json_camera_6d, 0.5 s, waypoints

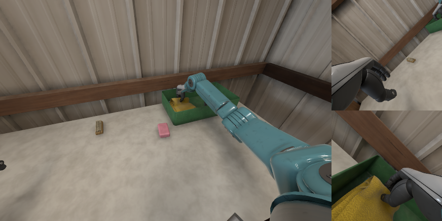R 91 -68 808, -4 71 70, -32 -68 67, 6, tips 13 39 123, 21 59 125, 4 61 124. L -432 171 319, -8 47 88, 19 87 -45, 37, tips 15 -21 124, 21 -73 125, 4 -73 125. Base. Head -32 38. Camera 507, 0 -79 -62
{"right": {"position": [0.091, -0.068, 0.808], "rotation": [-0.948, 0.193, -0.254, -0.315, -0.677, 0.665], "gripper": 0.006, "thumb": [0.013, 0.039, 0.123], "index": [0.021, 0.059, 0.125], "middle": [0.004, 0.061, 0.124]}, "left": {"position": [-0.432, 0.171, 0.319], "rotation": [0.978, -0.132, 0.162, 0.192, 0.873, -0.449], "gripper": 0.037, "thumb": [0.015, -0.021, 0.124], "index": [0.021, -0.073, 0.125], "middle": [0.004, -0.073, 0.125]}, "base": [0.000, 0.000, 0.000], "head": [-0.558, 0.664]}

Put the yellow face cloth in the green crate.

{"right": {"position": [0.092, -0.066, 0.806], "rotation": [-0.948, 0.192, -0.253, -0.314, -0.677, 0.665], "gripper": 0.026, "thumb": [0.015, 0.025, 0.124], "index": [0.021, 0.069, 0.125], "middle": [0.004, 0.069, 0.125]}, "left": {"position": [-0.432, 0.171, 0.319], "rotation": [0.978, -0.132, 0.162, 0.192, 0.873, -0.449], "gripper": 0.038, "thumb": [0.015, -0.020, 0.124], "index": [0.021, -0.073, 0.125], "middle": [0.004, -0.073, 0.125]}, "base": [0.000, 0.000, 0.000], "head": [-0.556, 0.664]}
